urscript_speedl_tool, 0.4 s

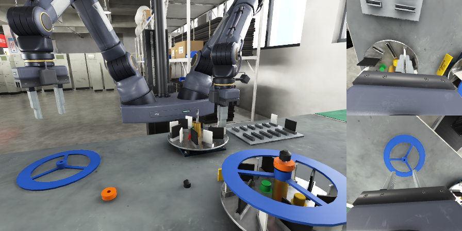R -341 124 499, 0 100 0, 59 0 80, 46. L 160 209 612, 0 100 0, 31 0 -95, 3. Base. Camera 296, -1 28 96, 100 3 0

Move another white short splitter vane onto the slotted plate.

speedl(in_tool([0.000, 0.000, 0.000, 0.00, 0.00, 0.00]), a=5) # right
rq_move(147) # right
speedl(in_tool([0.000, 0.000, 0.023, 0.00, 0.00, 0.00]), a=5) # left
rq_move(255) # left
set_base([0.000, 0.000, 0.000])
